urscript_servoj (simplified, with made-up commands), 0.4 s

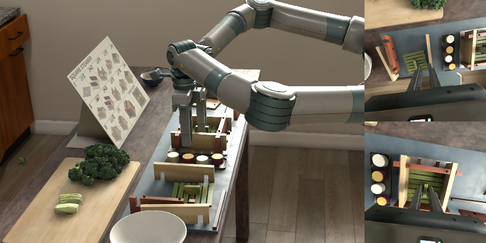R joints 104 11 -108 81 -75 78 67, 654 -1 56, 1 -1 -100, 0 -100 1, 20. L joints 108 44 -96 91 103 -95 -132, 643 286 165, 0 0 -100, 1 -100 0, 20. Torso joints 625. Base. Camera 303 1793 976, 20 -88 -44, -98 -20 -5
right: servoj([1.8110, 0.1901, -1.8803, 1.4193, -1.3064, 1.3607, 1.1644])
right: rq_move(215)
left: servoj([1.8807, 0.7615, -1.6836, 1.5942, 1.7956, -1.6625, -2.3010])
left: rq_move(215)
set_torso([0.625])
set_base([0.000, 0.000, 0.0000])

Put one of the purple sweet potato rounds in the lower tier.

right: servoj([1.8960, 0.2474, -1.8500, 1.4435, -1.2447, 1.4304, 1.1278])
left: servoj([1.8787, 0.7578, -1.6856, 1.6067, 1.7971, -1.6558, -2.2596])
left: rq_move(157)
set_base([0.000, 0.000, -0.0005])
